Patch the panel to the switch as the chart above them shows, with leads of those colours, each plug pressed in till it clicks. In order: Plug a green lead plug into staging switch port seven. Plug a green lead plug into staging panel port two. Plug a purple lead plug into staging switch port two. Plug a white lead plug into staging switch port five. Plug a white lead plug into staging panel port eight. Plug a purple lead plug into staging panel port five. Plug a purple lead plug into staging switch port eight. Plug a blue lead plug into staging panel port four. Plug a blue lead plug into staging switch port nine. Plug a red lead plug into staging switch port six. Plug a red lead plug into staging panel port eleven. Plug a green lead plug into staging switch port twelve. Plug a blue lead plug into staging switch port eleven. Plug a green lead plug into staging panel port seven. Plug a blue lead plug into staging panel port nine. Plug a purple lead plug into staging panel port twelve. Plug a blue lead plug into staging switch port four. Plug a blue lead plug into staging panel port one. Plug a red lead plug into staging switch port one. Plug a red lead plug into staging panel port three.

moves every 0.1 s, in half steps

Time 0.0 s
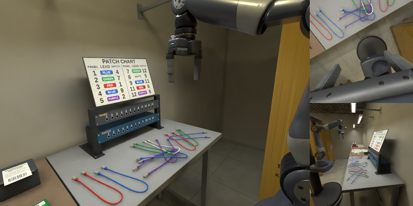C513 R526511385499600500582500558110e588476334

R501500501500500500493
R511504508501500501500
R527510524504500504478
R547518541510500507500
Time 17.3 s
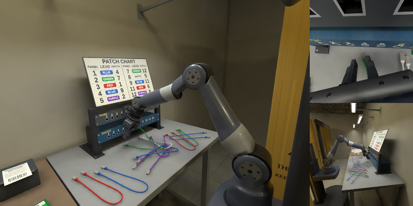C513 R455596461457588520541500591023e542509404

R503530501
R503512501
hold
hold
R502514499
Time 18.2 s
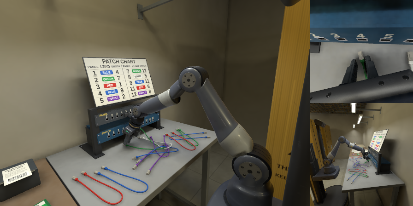C513 R455606462457588520541500591023e538512407

R502522499
R502512499
hold
R503502501500500500478
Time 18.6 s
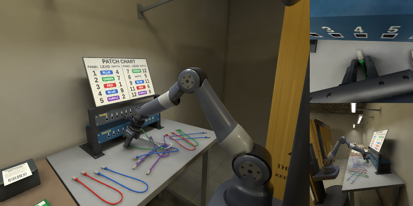C513 R455609461456588520541500591023e537513408

hold
hold
hold
hold
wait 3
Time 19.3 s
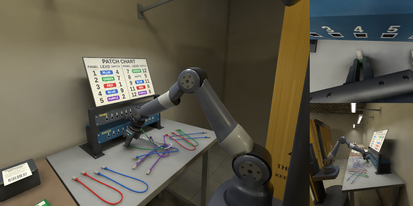C513 R455609461456588520541500591011e537513408

R512490490
R523474480
R530456473
R533446471
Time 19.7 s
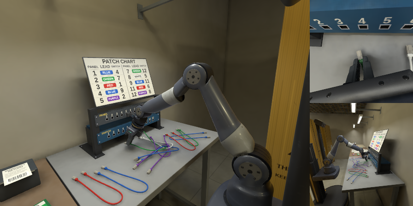C513 R460603457456588520541500591011e542508404

R527436475
R516428485
R505422489498504501500
R493420490500506500500
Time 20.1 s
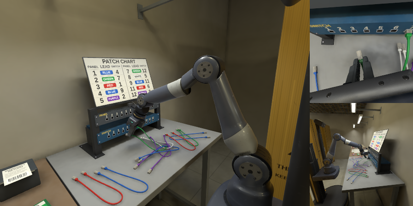C513 R462587453457588521543500590011e550503398

R482414483501512502500
R473414477502518503500
R467416471502522503500
R465422473502524503500
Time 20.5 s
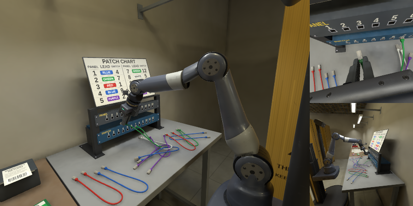C513 R456569448458587528555500583011e552500392

R463444484502520503500
R465470497502514503500
R471496510
R478512514501502502500
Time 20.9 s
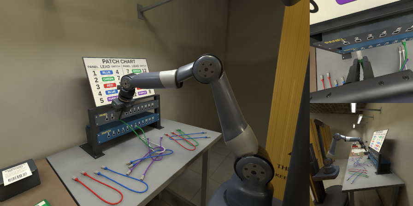C513 R448564448460586532562500578011e547502392

R489512512
hold
hold
hold
R496496508502500503500
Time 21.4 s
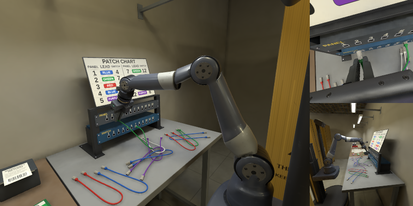C513 R447565449460585533562500578011e545503393

R490494514503500508500
R488496515
R492496513
R492496510
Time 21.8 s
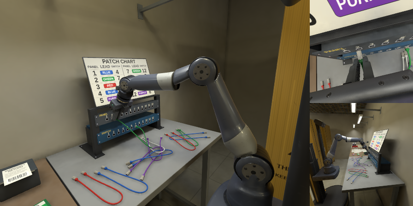C513 R445564452457584534562501578011e544504394

R494498506
R498502504501500502500
R499504506
R502504506
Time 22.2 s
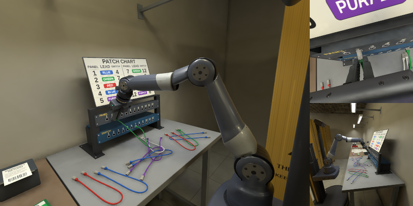C513 R444564453456583534562501578011e543505394

R504502509
R501500509498504497500
R496498508496508493500
R491496508495512492500
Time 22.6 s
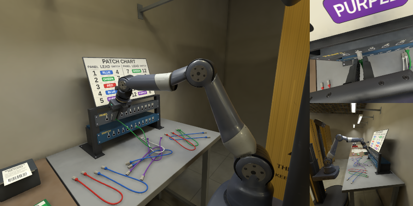C513 R444564453459585533564501577011e541506395

R489496509492514491500
R486496512
R485498517500504500500
R483498518
